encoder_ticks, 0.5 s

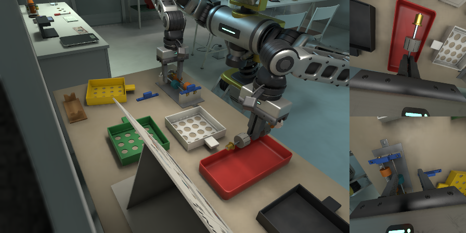R joints 123 14 -113 107 -61 69 -9, 360 -10 103, 0 0 -100, 100 0 0, 53. L joints 130 82 -117 111 -81 100 -150, 360 398 129, 1 0 -100, 4 -100 0, 5. Torso joints 318. Base. Camera 783 666 520, -44 -67 -61, -85 53 3
3449,2209,759,3266,1350,2835,1942,53,3528,2983,720,3309,1131,3187,346,5,318,0,0,2048

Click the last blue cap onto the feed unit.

3382,2279,689,3154,1303,2838,1771,60,3529,2982,721,3309,1131,3188,346,0,317,0,0,2048
